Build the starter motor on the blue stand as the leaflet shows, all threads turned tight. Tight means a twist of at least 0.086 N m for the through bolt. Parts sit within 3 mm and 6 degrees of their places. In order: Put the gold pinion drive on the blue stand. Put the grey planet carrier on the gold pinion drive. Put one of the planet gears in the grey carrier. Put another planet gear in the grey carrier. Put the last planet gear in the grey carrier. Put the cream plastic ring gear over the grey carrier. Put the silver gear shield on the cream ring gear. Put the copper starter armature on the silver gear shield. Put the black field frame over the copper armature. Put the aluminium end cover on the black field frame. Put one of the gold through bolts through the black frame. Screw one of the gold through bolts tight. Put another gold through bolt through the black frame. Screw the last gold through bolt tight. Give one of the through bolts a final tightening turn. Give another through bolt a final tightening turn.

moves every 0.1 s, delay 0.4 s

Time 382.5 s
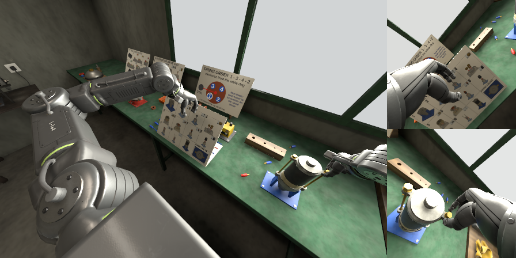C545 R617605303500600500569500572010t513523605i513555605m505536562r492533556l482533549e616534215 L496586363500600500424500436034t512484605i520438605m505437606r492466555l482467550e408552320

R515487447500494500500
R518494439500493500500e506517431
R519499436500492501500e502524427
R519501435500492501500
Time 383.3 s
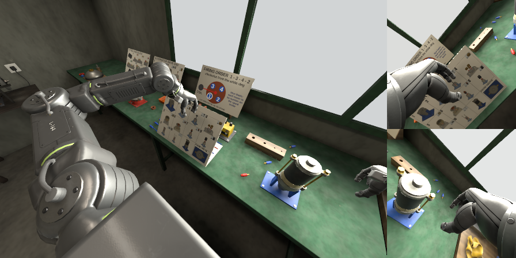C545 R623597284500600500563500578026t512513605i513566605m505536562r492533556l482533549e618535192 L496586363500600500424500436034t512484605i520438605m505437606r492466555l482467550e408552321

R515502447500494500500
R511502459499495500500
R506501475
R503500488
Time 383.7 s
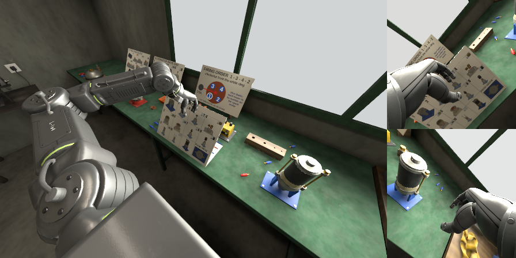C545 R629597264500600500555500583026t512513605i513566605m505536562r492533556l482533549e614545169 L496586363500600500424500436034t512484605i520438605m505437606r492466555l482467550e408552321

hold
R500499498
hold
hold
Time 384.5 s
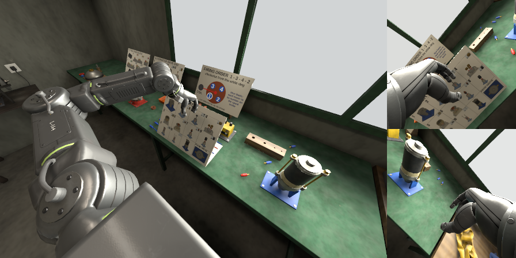C545 R633598248500600500550500587026t512513605i513566605m505536562r492533556l482533549e606554154 L496586363500600500424500436034t512484605i520438605m505437606r492466555l482467550e408552321

hold
hold
hold
hold
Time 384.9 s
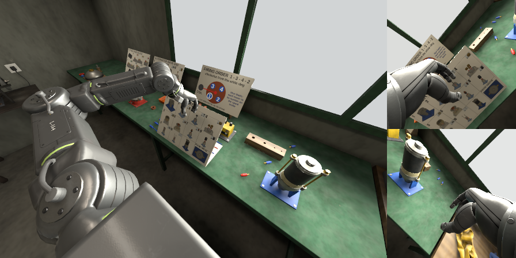C545 R633598248500600500550500587026t512513605i513566605m505536562r492533556l482533549e606554154 L496586363500600500424500436034t512484605i520438605m505437606r492466555l482467550e408552321

hold
hold
hold
hold
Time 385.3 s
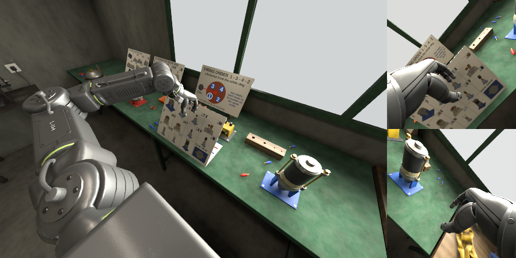C545 R633598248500600500550500587026t512513605i513566605m505536562r492533556l482533549e606554154 L496586363500600500424500436034t512484605i520438605m505437606r492466555l482467550e408552321

done
